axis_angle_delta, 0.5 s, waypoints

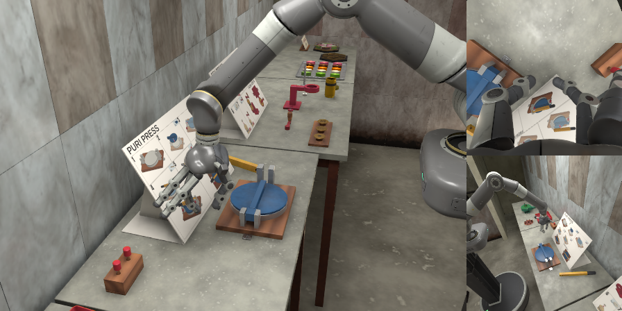R 674 104 143, 2 10 -99, 71 70 8, 32, tips 0 -29 175, 30 125 157, 0 27 178, -30 125 157. Base. Camera 284 984 784, 30 -84 -46, -94 -33 -1

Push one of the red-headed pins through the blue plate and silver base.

position: 12.2 15.9 0.9; rotation: -0.60 -0.67 0.44 30.1; gripper: 3.2; thumb: 0.0 0.0 0.0; index: 0.0 0.0 0.0; middle: 0.0 0.0 0.0; ring: 0.0 0.0 0.0
base: 0.0 0.0 0.0
